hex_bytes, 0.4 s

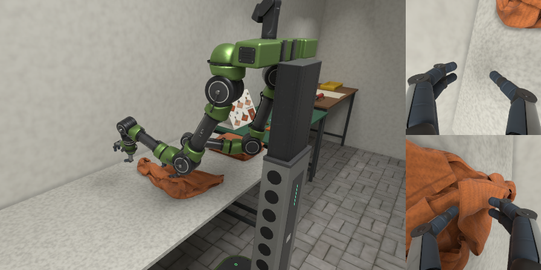R -173 811 1508, -67 69 27, -55 -71 43, 54, tips 0 -36 145, 12 35 146, -12 35 146. L -408 679 1425, -49 66 57, 62 72 -31, 59, tips 0 39 145, 12 -38 146, -12 -38 147. Base. Camera 1670, 1 36 93, 100 -3 0

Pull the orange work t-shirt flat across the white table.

7EE8CC89E7DE80E80590C800800800800800800800800800800800800800800800869800800800800800800800800800800800800
